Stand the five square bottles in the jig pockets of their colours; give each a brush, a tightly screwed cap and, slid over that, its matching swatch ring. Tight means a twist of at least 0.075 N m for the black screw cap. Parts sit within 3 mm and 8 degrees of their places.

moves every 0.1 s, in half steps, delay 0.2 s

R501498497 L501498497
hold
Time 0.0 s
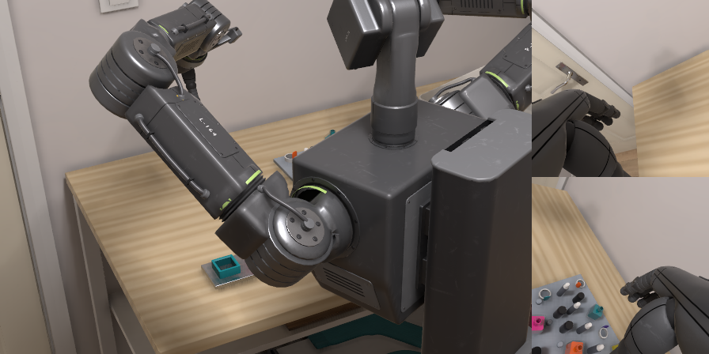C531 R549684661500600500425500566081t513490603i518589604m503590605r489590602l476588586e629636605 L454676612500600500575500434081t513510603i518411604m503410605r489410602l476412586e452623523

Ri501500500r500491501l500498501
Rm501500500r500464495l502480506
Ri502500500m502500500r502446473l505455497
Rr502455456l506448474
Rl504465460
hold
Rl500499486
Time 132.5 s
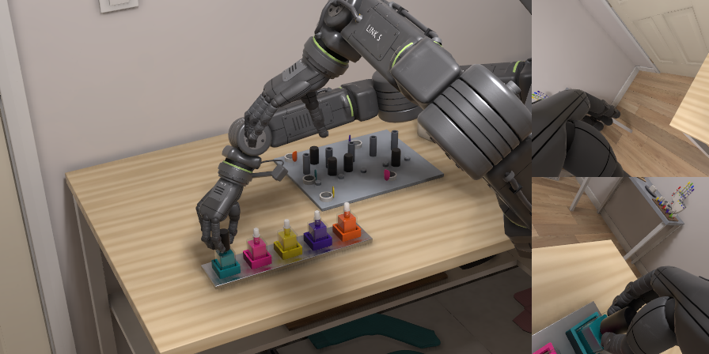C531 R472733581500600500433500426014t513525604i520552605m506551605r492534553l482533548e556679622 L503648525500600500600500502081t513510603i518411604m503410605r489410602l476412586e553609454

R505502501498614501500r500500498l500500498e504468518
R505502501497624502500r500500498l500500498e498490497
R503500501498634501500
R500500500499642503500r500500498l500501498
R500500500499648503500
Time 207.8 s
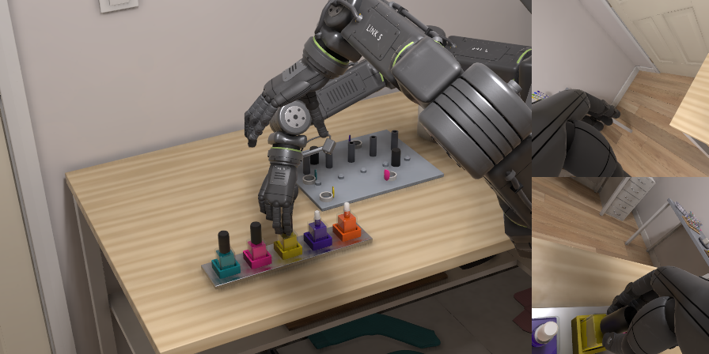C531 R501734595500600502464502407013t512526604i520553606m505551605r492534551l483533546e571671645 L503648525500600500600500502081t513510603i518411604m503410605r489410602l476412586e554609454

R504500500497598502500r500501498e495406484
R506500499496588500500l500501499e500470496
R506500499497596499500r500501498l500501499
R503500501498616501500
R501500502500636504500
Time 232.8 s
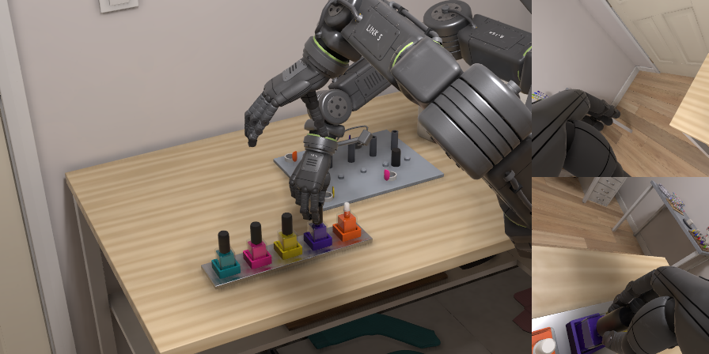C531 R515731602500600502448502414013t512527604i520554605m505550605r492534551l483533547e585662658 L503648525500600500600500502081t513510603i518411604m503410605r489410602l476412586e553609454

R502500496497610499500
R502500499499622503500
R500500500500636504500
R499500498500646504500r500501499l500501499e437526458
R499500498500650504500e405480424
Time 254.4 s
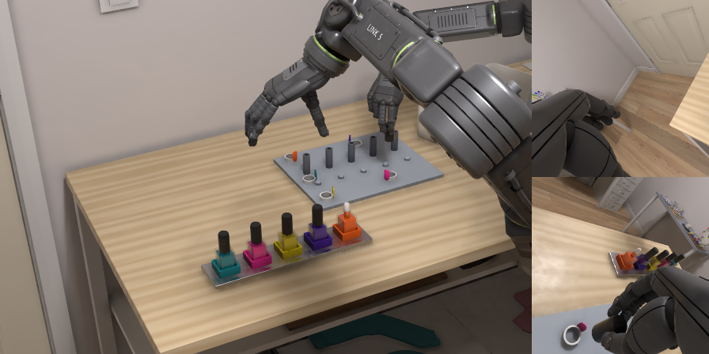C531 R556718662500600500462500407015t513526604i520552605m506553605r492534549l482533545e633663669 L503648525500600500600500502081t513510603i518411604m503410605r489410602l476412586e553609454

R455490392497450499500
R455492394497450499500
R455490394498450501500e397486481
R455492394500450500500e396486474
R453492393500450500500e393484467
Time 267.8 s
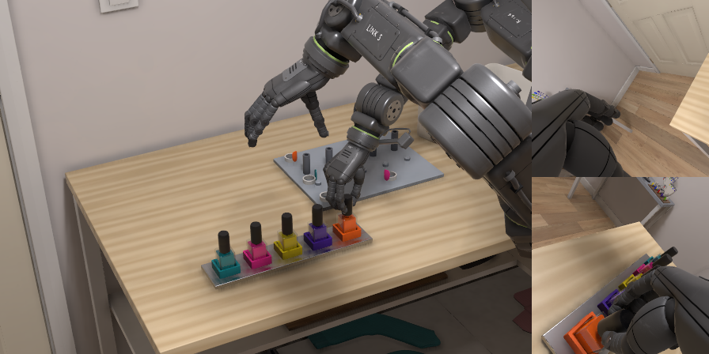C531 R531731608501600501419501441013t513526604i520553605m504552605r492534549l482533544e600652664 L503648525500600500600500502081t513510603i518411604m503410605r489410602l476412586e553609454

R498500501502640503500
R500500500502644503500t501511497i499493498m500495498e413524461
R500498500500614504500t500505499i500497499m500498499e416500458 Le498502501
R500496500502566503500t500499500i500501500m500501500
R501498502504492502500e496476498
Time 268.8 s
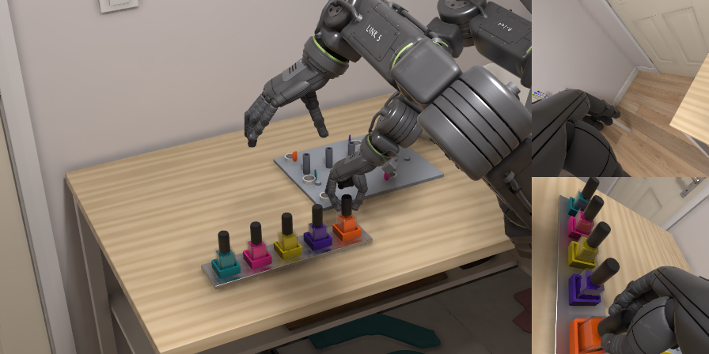C531 R530732608501600500401501516018t512524604i520555605m504554605r492535548l482534543e594657662 L503648525500600500600500502081t513510603i518411604m503410605r489410602l476412586e553609454

R496496500498402504500e494452490
R494496501499410505500e492488495
R494496501498412504500
R497496499498408504500m500502500r500500502l500500501
R501498497497400502500t500499500r500498503l501498502
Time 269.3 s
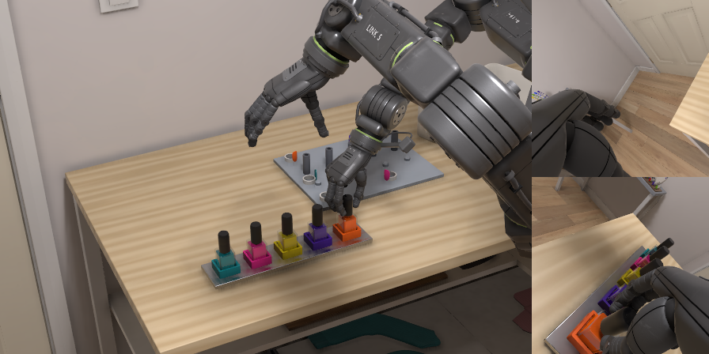C531 R531732609502600501420502440022t512522604i520558605m504556605r492535548l482534543e599651663 L503648525500600500600500502081t513510603i518411604m503410605r489410602l476412586e553609454

R502498496496382500500m501502500r500499505l500499504
R501498495497366499500r500499503l500499503e429550468
R501498495497356499500t500499500r500499502
R501498495496366500500r500500502l500500501
R501498495496406500500l500500501e436512460
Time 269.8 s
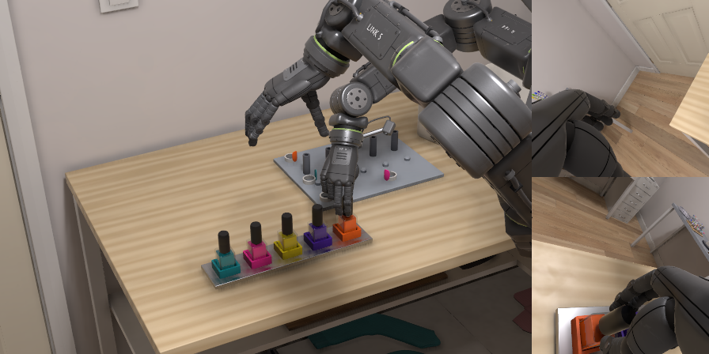C531 R530732609501600501481501402024t512522604i520558605m505558605r492534552l482533547e594662662 L503648525500600500600500502081t513510603i518411604m503410605r489410602l476412586e553609454

R502500496498448501500t500503500i500496500m500496500r500501503l501500503
Rt500504500i500495500m500495500
R503502501i500495500
Rt500504500i500495500m500495500
Rt500499500i500499500m500495500
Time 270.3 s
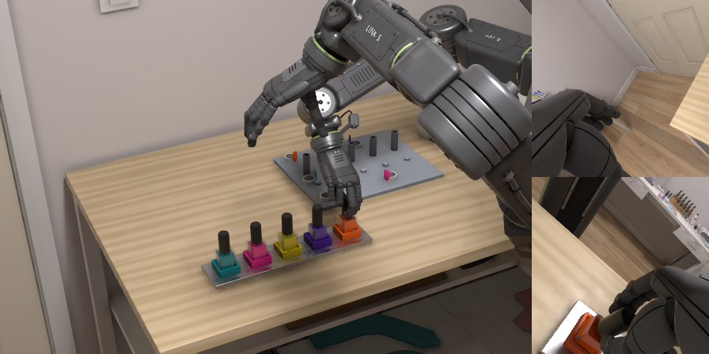C531 R530732608500600499541499409020t512523604i520555605m505555605r492534555l482533549e582665656 L503648525500600500600500502081t513510603i518411604m503410605r489410602l476412586e553609454

Rm500495500
Rt501504499i499497499m500499499
Rt501511497i499494498m500499498r500500498l500500498
R503500501500502500500
R503500501500534500500t501511497i499494498m500497498r500500497
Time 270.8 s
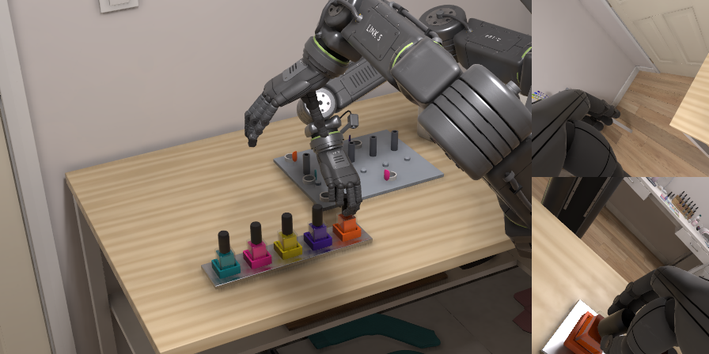C531 R530732608500600499542500409017t512523604i520553606m505551605r492534556l482533550e582665655 L503648525500600500600500502081t513510603i518411604m503410605r489410602l476412586e553609454

R503500501500578500500l500500498
R503500501502618499500i499493498m500496499r500500498e577482547 Le498500501
R504500502500638500500t503511497i499492498m499495499r500500498l501500498
R504500502498634501500t504513497r500500498l501501498e572454534
R503500501497618502500t504513496i498491497m499494497r500500498
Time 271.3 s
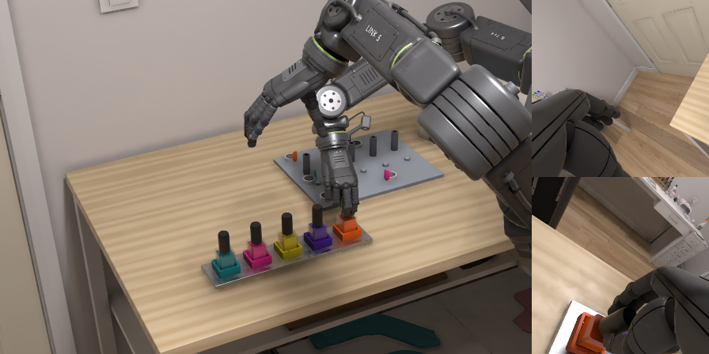C531 R530733608500600501511501401014t511526604i520553605m506552604r492534552l482533547e588665659 L503648525500600500600500502081t513510603i518411604m503410605r489410602l476412586e553609454

R502500499497604502500m500494498r500500498l500500498
R503500498498594501500i498490497r499500498l500500498e513446499
R505498497498590501500m500495498r499500498e513478502
R505500497498586501500
R503500498498590501500
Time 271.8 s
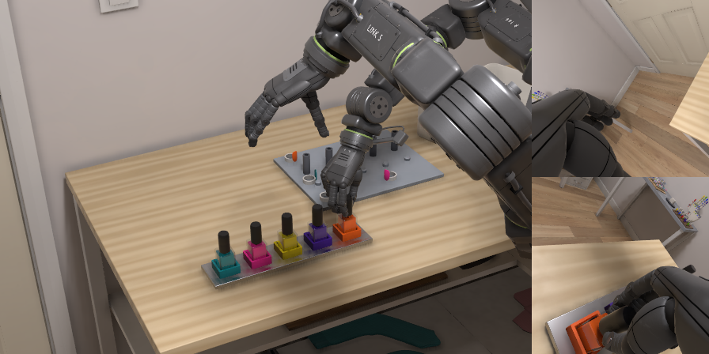C531 R530733609501600501434501425013t512526604i520553605m505550605r492534550l483534544e598654663 L503648525500600500600500502081t513510603i518411604m503410605r489410602l476412586e553610454

R502500499499608503500r500501499l500501499
R500500500502628503500
R500500500502642503500e440552478
R500498500500642504500t502509498i499492498m500496499e410520456
R500498500500604504500t501503499i500497499m500499499e421498459
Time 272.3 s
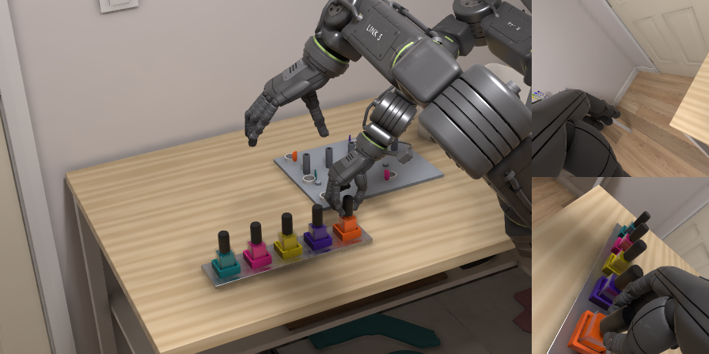C531 R531733609502600500401502483013t512527604i520553606m505551604r492534548l482535543e600661665 L503648525500600500600500502081t513510603i518411604m503410605r489410602l476412586e553609454

R500496500502554503500t500499500i500501500m500501500e450482472 Le500500500
R500496500503482501500i500502500m500502500
R503498501503424501500t501499500i500503500m500502500e547472523
R503500501500386500500t501498500i500503500m500503500
R505500501500370500500t500497500i500503500m500503500e569478528
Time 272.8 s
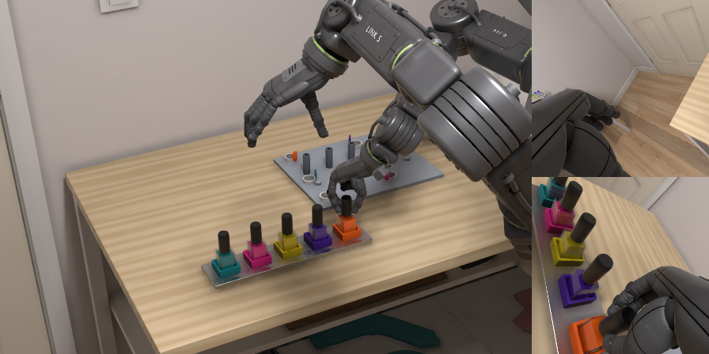C531 R530733608500600500409500542016t511524604i521554606m505552604r492535548l482535543e589661660 L503648525500600500600500502081t513510603i518411604m503410605r489410602l476412586e553609454

R503498501498374501500t500498500e552478520
R500496500498386504500t500499500i500502500m500502500r500500501l500500501
R498496501498396504500e490446487
R496496500498408504500e489476493
R494494501499414503500l500499501
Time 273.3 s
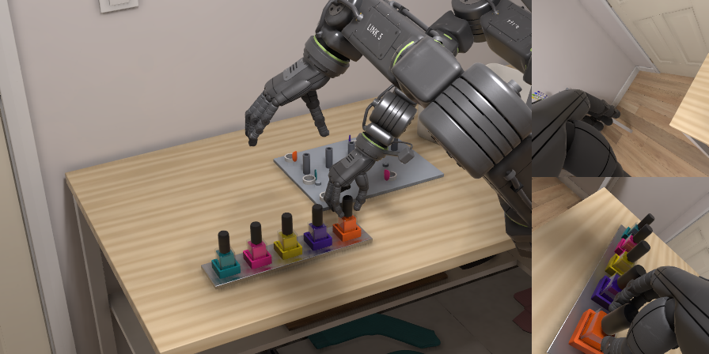C531 R531733608502600500407502463022t511522604i521558606m505556605r492535548l482535543e600656664 L503648525500600500600500502081t513510603i518411604m503410605r489410602l476412586e553609454

R496496500499414503500r500499501
R502498499498400501500i499500500m500501501r500499504l500499503
R502498496497384502500t501499501
R503496493496370500500r500499503e439554474
R503496493496364500500m501501500r500500502l500500501
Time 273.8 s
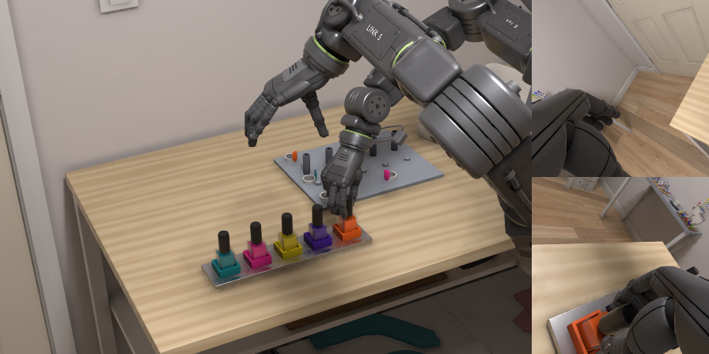C531 R530733609501600502447502415023t511522604i520558606m505557605r492534550l482534545e598658664 L503648525500600500600500502081t513510603i518411604m503410605r489410602l476412586e553609454

R501498495496362500500r500500502l500500501e410522447
R502498496497366499500l500500501e401494434 Le499500503
R502498496499400498500r500500502l500500501
R502496499500440500500t500504500i500497500m500498500l501499503e451478462
R503500501t500506500i500494500m500495500
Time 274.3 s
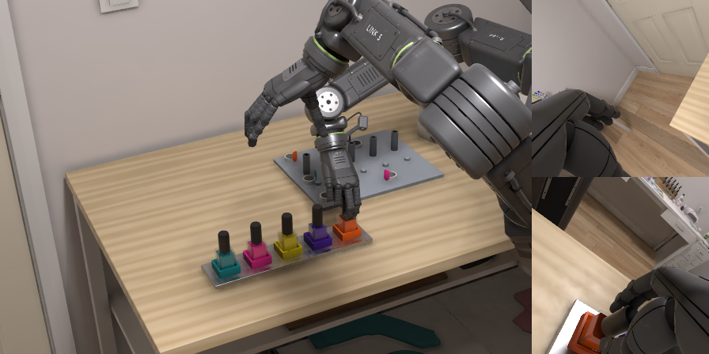C531 R530733608500600499535499406025t512521605i520558606m505558605r492533554l481534547e583665657 L503648525500600500600500502081t513510603i518411604m503410605r489410602l476412586e553609454

Rt500506500i500494500m500495500
R503502501t500506500i500494500m500495500
Rt500501500i500497500m500495500
Rt501505498i500497499m500498499
Rt501512496i499495498m500496498r500501498l500501498
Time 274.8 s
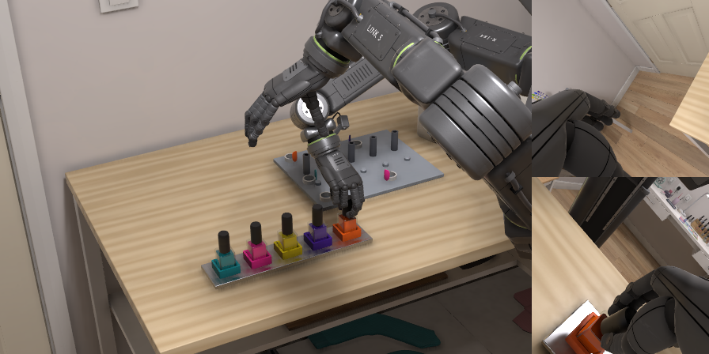C531 R530733608500600499558499419016t512525605i520553606m506554606r492533555l482533550e577663652 L503648525500600500600500502081t513510603i518411604m503410605r489410602l476412586e554609454

Rt502518494i499493497m499495497r500500497l500500498
Ri499492497m499494497l501500498
R503500501500520500500r500500498l501500498
R503500501500560500500r500500498
R503500501502600499500r500500498l500500498e563494546
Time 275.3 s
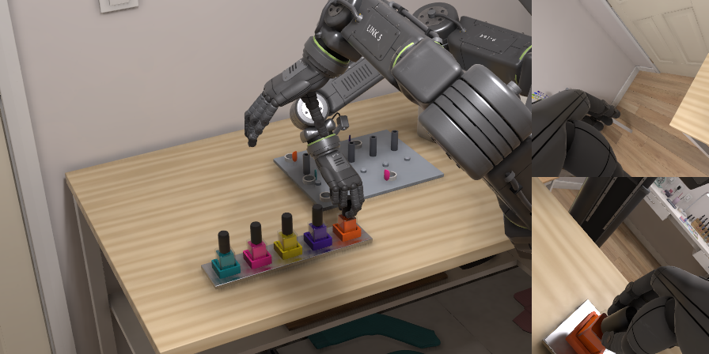C531 R530733608500600499558499418014t512526604i520553605m505552605r492533553l482533548e577663652 L503648525500600500600500502081t513510603i518411604m503410605r489410602l476412586e554609454

R503500501500624500500m500494498r500500498l500500498
R503500501500634500500e580470547
R503500501498636501500r500500498l500500498
R501500502498626501500e561456526
R502500499497602502500
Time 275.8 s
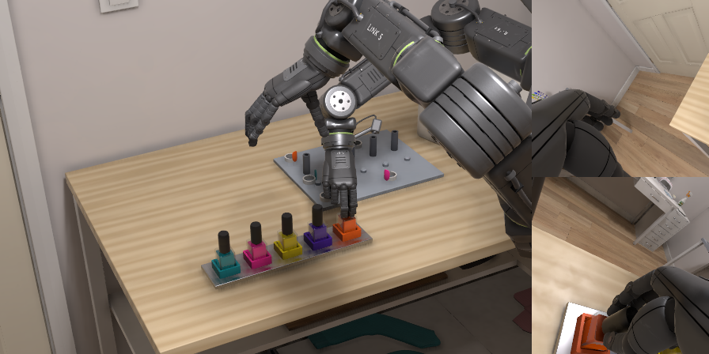C531 R530734609501600501491501400013t511527604i521552605m505553605r492533550l482533545e589661660 L503648525500600500600500502081t513510603i518411604m503410605r489410602l476412586e553609454

R502500499497580502500t504515495i498491497m500493497r500501499l500501499
R502500499499564503500
R502500499500558500500e479426473
R505502497499560498500e500480496
R506502494499572498500r499501499l500501499e533558527
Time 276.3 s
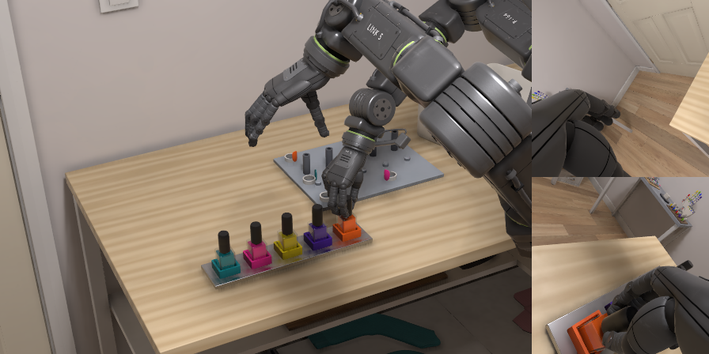C531 R530734609500600500432500427013t512527604i521552605m505552605r492534548l482534544e596650662 L503648525500600500600500502081t513510603i518411604m503410605r489410602l476412586e553609454

R504502500500586500500e543598537
R500500504502604503500
R498500508502620503500
R498500504500632504500t505515496i498492498r500501499e456556485
R499500503500638504500t505514496e423528465
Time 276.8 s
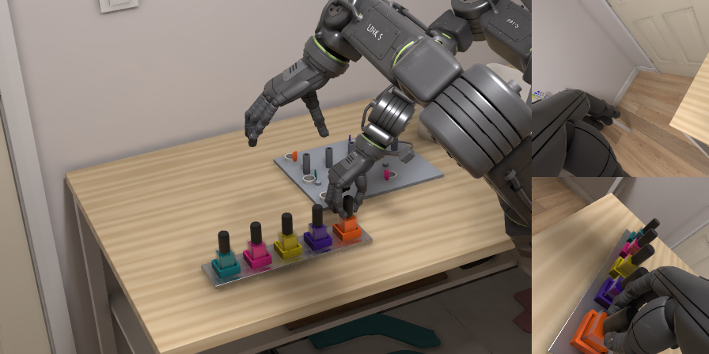C531 R531734608502600500404502472013t511527604i520552605m505553605r491535547l482535543e599656664 L503648525500600500600500502081t513510603i518411604m503410605r489410602l476412586e553609454

R500498500502612503500t502507498i499496499m500497499e417504459
R501498502502570503500t499500500i500499500m500501500r500499501 Le497502499
R501498502503510501500t498499499i500501499m500502500e486486492
R503498501502450499500t499499500i500502500m500502500e531478516
R503496501502408499500t500499500i500503500m500503500
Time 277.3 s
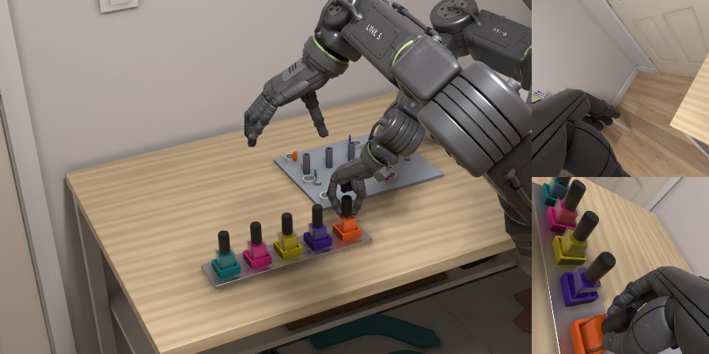C531 R530734608500600500410500544016t511525605i521553606m505554605r491535547l482535543e589662660 L503648525500600500600500502081t513510603i518411604m503410605r489410602l476412586e553608454

R503498501500386500500t500498500i500504500m500504500
R503498501500378500500t500497500m500503500e567490529
R501498502498378501500m500501500r500500501l500500501e549496519
R500496500497382502500t501498500l500499503e527490509
R497494502498390504500t502499500r500499505e505490501
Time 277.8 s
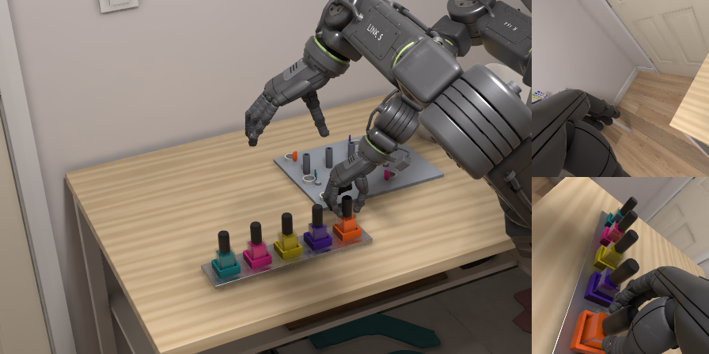C531 R531734608502600501402502482023t511522604i520557605m505558605r491535548l482535543e597658664 L503648525500600500600500502081t513510603i518411604m503410605r489410602l476412586e553609454

R494494501498398504500l501498504e498516501
R493496500498396504500
R496496498495390503500r500500503l501499503
R500494493494412501500m500501500
R503494493494446501500t500502500i499498500m500499500r500500502l500500502
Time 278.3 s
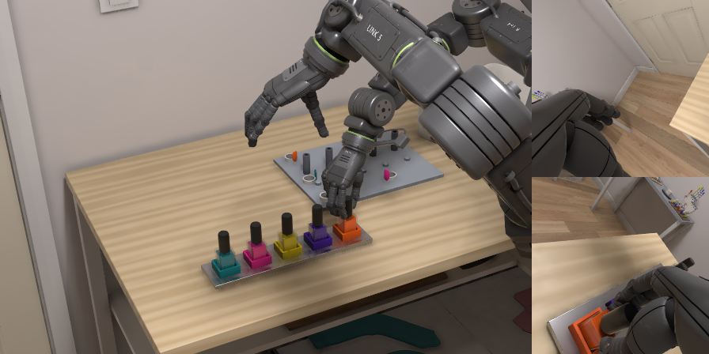C531 R530734609501600502440502420024t512521604i520558605m505558605r492533553l482533547e600660665 L503648525500600500600500502081t513510603i518411604m503410605r489410602l476412586e553609454

R502498496t500505500i499496500m500496500
Rr500500501l500500501
Rt500504500i500496500m500496500
Ri501500500m500496500
Rt500499500i500501500m500496500
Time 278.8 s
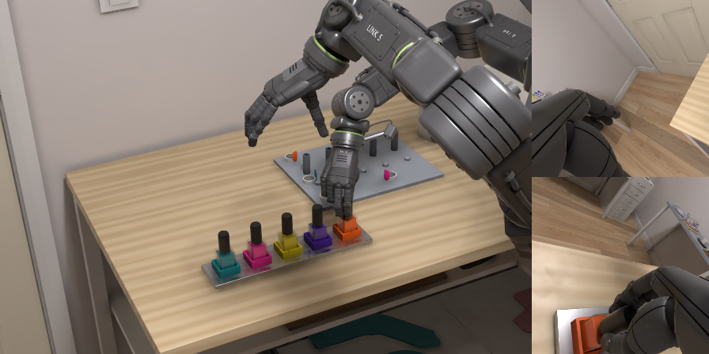C531 R530734609500600499468500405017t512525605i520555605m505554605r492533555l482533550e597665664 L503648525500600500600500502081t513510603i518411604m503410605r489410602l476412586e553609454

R502500499m500498500
Rt501506498i499497499m500499499
Rt501511497i499495499m500498499r500500498l500500498
R502500499500506500500i500494499m500497498l501500498
R502502499500520500500t501512497i499493499m500495498r500500497
R502502499501532502500t501513496i499492498m500493497l501501498
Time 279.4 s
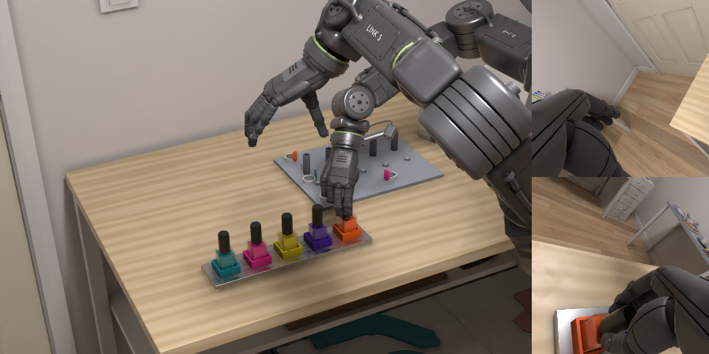C531 R530734609500600499468500405015t513526604i520555605m505552605r492534555l482533550e597666664 L503648525500600500600500502081t513510603i518411604m503410605r489410602l476412586e553609454

R502504499501540502500t501515495r500500498
R503504501500542500500t502517494i499491497m499492497r500500498l500500498
R503506501500544500500t503519494i499491497r500500498l500500498
R503506501500544500500t504521492i498490496m499491496r500500498
R503508501500544500500r500500498l500500498
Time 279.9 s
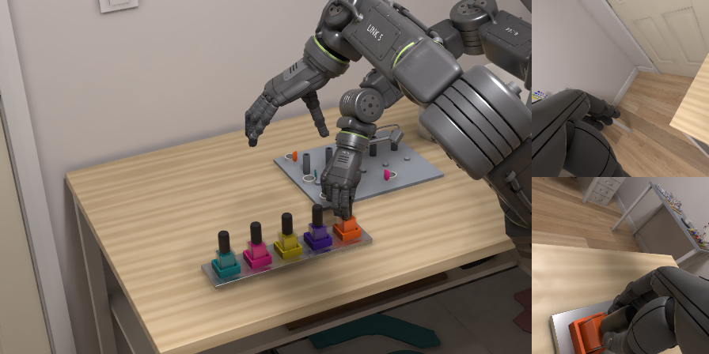C531 R530734609500600500450500413013t512527604i520553605m506552604r492534552l483533546e599664665 L503648525500600500600500502081t513510603i518411604m503410605r489410602l476412586e553609454

R503508501500552500500r500500498l500501498
R504508500502566499500r500501498
R503508498500582500500
R502508499500592500500
R500506500498598501500e495542499 Le497500499
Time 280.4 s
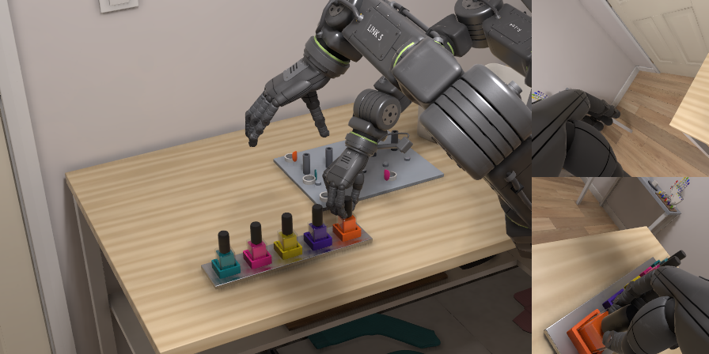C531 R530734609500600500424500435013t512527604i520553605m505552604r492534549l482534544e601660665 L503648525500600500600500502081t513510603i518411604m503410605r489410602l476412586e553609454

R499506503499602503500m500490496r500501499l500501499
R499504503499602503500
R501504502501602502500t509519493e449534477
R501504502501588502500
R500504500501558502500t512519493r499501499
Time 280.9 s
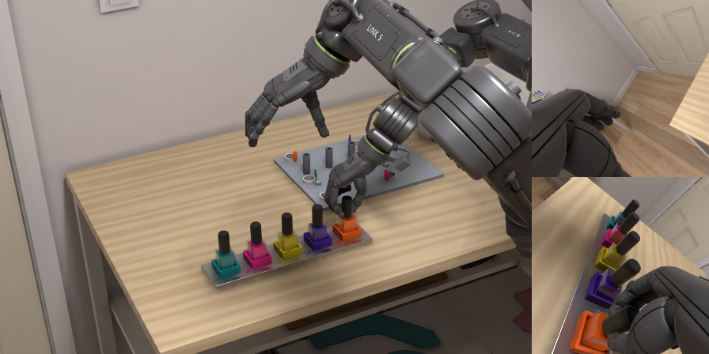C531 R530735608501600500400501495011t507528603i520552604m505551604r492535547l482535543e600667665 L503648525500600500600500502081t513510603i518411604m503410605r489410602l476412586e553609454

R500504500501530502500
R502504499t515520493
Rt515521492i498489497
hold
hold
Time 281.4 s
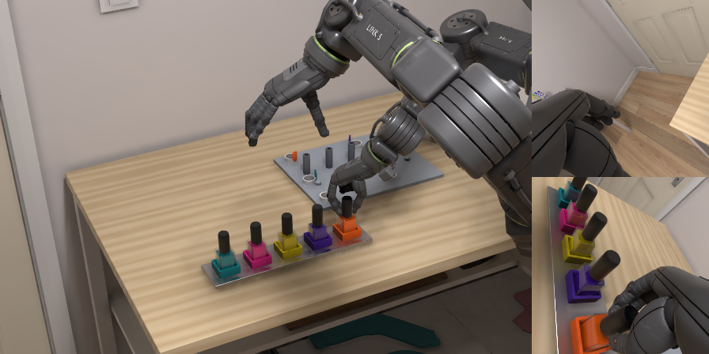C531 R530734609499600500406500533010t506529603i520552604m505549604r491536547l482535542e594670662 L503648525500600500600500502081t513510603i518411604m503410605r489410602l476412586e553609454

hold
Rt515520492i498487496m500494498
Rt509511497i499493498m500497499
R501504497t501501500i500499500m500499500
Rt500499500i500501500m500501500
Rt500499500i500502500m500502500
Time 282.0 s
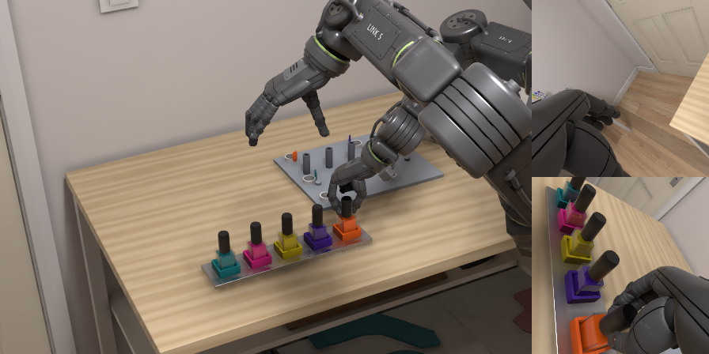C531 R530734609499600500406499533009t507529603i520552605m505549604r491536547l482535542e594670662 L504648525500600500600500502081t513510603i518411604m503410605r489410602l476412586e553609454

R502500499t501498500i500503500m500503500
R503494498t502498500i500504500m500503500
R502480499t504492500i500508500m500508500r500500501l500499501e498484501
R502460499t505492501i500508500m500508501r500498505l500498504e495462499
R508442509502502499500t504495501i500503500r500499504l500499503e505438504 Le499500503
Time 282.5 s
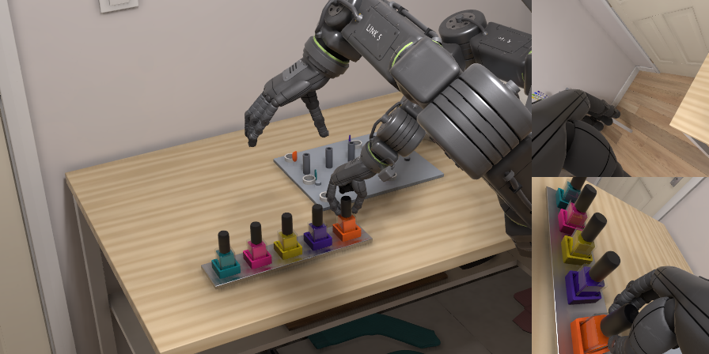C531 R530734609499600500406499533015t506526603i520555605m505552604r491536547l482535542e594670662 L503648525500600500600500502081t513510603i518411604m503410605r489410602l476412586e553609454

R518428534502508499500t503498501r500499506l501499505e528426511
R534430564500516500500e567436525
R548448595500524500500r500499504l501499503
R561470615500528500500t501500500r500500502l500499502
R565486627500530500500l500500501
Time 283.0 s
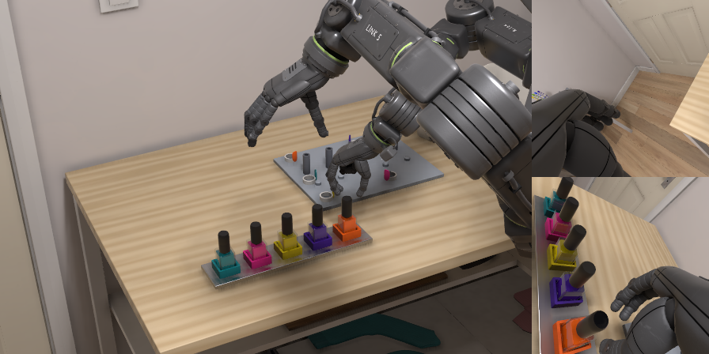C531 R532724613500600500407499537028t512519604i520560605m505559605r491534553l482533548e598660664 L503648525500600500600500502081t513510603i518411604m503410605r489410602l476412586e553609454

R568496632499532498500t501495500i500505500m500505500r500500501l500500501
R568500632500532500500
R570504631502532499500
R569510629502532499500t500498500
R563524619502530499500
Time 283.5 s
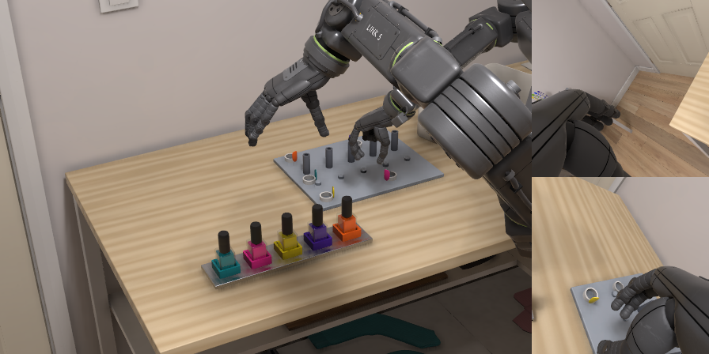C531 R545720637499600499416500555035t513516604i520563605m505563605r491534555l482533550e625661669 L503648525500600500600500502081t513510603i518411604m503410605r489410602l476412586e553609454

R550548594502524499500
R533564562
R517564532502508499500
R508550514
R504530502
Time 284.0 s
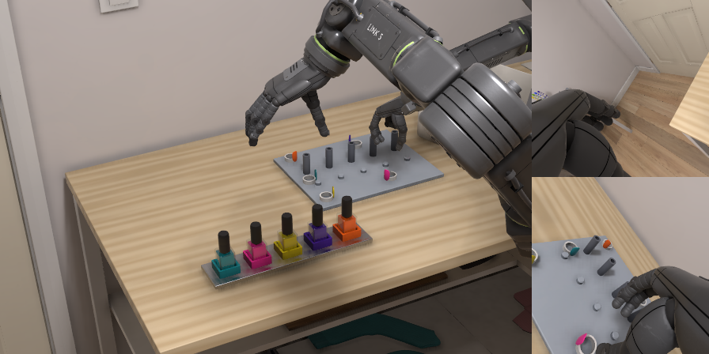C531 R556726659500600500428500569038t513514604i520565605m505564605r491534555l482533550e644666667 L503648525500600500600500502081t513510603i518411604m503410605r489410602l476412586e553609454

hold
hold
hold
hold
hold
